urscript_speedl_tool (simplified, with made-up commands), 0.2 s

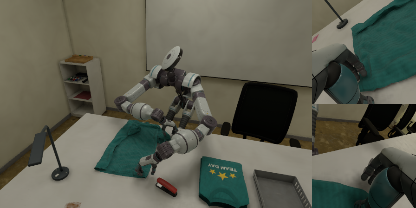R 128 1014 1297, 0 100 1, 97 0 26, 52, tips 21 22 153, 30 94 155, 6 94 155. L -46 1010 875, 0 100 -1, 100 0 -9, 52, tips 21 -22 153, 30 -94 155, 6 -95 155. Base. Camera 1051, 1 49 87, 100 -1 0

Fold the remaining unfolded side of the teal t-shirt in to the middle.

right: speedl(in_tool([-0.002, -0.002, 0.067, 0.00, 0.00, 0.00]), a=5)
right: rq_move(144)
right: set_thumb([0.000, 0.000, 0.000])
right: set_index([0.000, 0.000, 0.000])
right: set_middle([0.000, 0.000, 0.000])
left: speedl(in_tool([-0.003, -0.002, 0.069, 0.00, 0.00, 0.00]), a=5)
left: rq_move(144)
left: set_thumb([0.000, 0.000, 0.000])
left: set_index([0.000, 0.000, 0.000])
left: set_middle([0.000, 0.000, 0.000])
set_base([0.000, 0.000, 0.00])
